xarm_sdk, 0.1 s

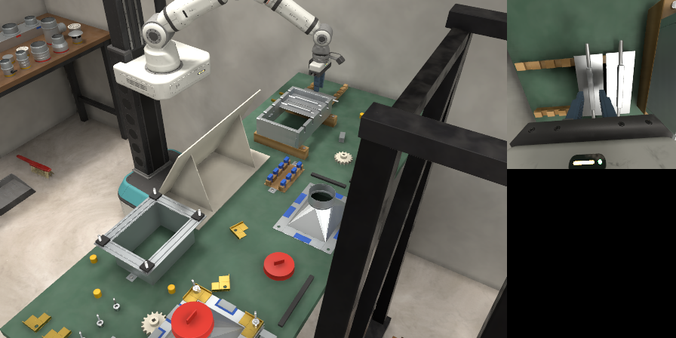R 674 277 66, 1 0 -100, 8 -100 0, 28. Base. Camera 1487 -1244 1051, -46 61 -64, 80 60 -1
arm.set_servo_cartesian([674.1, 276.8, 66.2, 180.0, -0.4, 4.4])
arm.set_gripper_position(219)
base.move(0.0, 0.0, 0.0)

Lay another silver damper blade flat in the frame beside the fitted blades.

arm.set_servo_cartesian([672.7, 277.0, 48.1, 180.0, -0.3, 4.4])
